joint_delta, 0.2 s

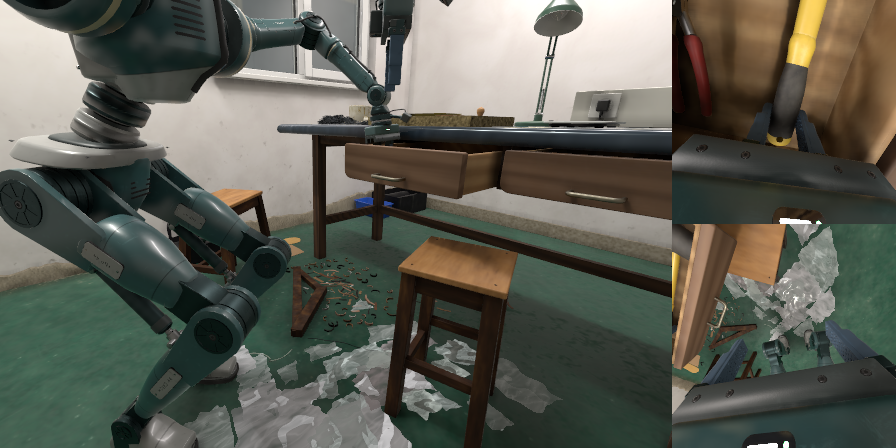R joints 94 10 -80 79 -88 101 -111, 480 6 842, 0 0 -100, 0 -100 0, 110. L joints -65 131 26 88 114 -40 -26, 498 384 641, 14 -6 -99, -71 -70 -6, 33. Torso joints 193. Camera 439 -648 768, -9 95 -31, 100 10 1

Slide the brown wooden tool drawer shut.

R499501500500500500500500 L495516491496504509502467
